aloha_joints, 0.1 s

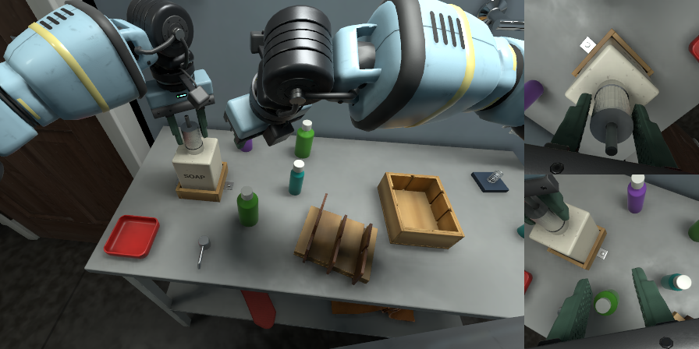R joints 118 28 -84 111 -113 82 61, 534 -42 218, 46 19 -87, 39 -92 1, 43. L joints 114 12 -81 63 -97 96 -114, 616 78 167, 1 0 -100, -28 96 0, 42. Torso joints 403. Base. Head -8 50. Camera 191 -11 523, 64 -9 -77, -14 -99 0
[1.995, 0.212, -1.407, 1.095, -1.687, 1.680, -1.985, 0.38, 2.067, 0.485, -1.461, 1.933, -1.966, 1.423, 1.063, 0.39, 0.403, 0.000, 0.000, 0.000, -0.140, 0.872]

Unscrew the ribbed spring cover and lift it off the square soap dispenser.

[2.001, 0.214, -1.420, 1.094, -1.673, 1.671, -2.451, 0.38, 2.067, 0.485, -1.461, 1.933, -1.966, 1.423, 1.063, 0.39, 0.403, 0.000, 0.000, 0.000, -0.139, 0.872]
